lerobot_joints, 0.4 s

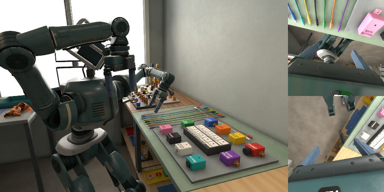R joints 152 31 -110 99 -37 99 -118, 332 -119 367, 0 0 -100, 0 100 0, 110. L joints 52 108 -48 134 131 -93 -101, 196 320 139, -32 -37 -87, 76 -65 0, 104. Torso joints 297. Base. Camera 750 -601 519, -54 80 -27, 83 55 -3
{"right_j1.pos": 152.2, "right_j2.pos": 31.2, "right_j3.pos": -109.7, "right_j4.pos": 98.7, "right_j5.pos": -36.9, "right_j6.pos": 98.9, "right_j7.pos": -117.7, "right_grip.pos": 100, "left_j1.pos": 52.5, "left_j2.pos": 108.3, "left_j3.pos": -48.0, "left_j4.pos": 133.9, "left_j5.pos": 131.0, "left_j6.pos": -92.5, "left_j7.pos": -101.4, "left_grip.pos": 95, "t1.pos": 297.2, "forward.pos": 0.0, "left.pos": 0.0, "turn_left.pos": 0.0}

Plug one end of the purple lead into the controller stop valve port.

{"right_j1.pos": 152.2, "right_j2.pos": 31.2, "right_j3.pos": -109.8, "right_j4.pos": 98.7, "right_j5.pos": -36.9, "right_j6.pos": 98.9, "right_j7.pos": -117.8, "right_grip.pos": 100, "left_j1.pos": 50.8, "left_j2.pos": 107.8, "left_j3.pos": -51.7, "left_j4.pos": 133.2, "left_j5.pos": 129.5, "left_j6.pos": -89.7, "left_j7.pos": -103.9, "left_grip.pos": 42, "t1.pos": 297.2, "forward.pos": -0.2, "left.pos": 0.0, "turn_left.pos": 0.0}
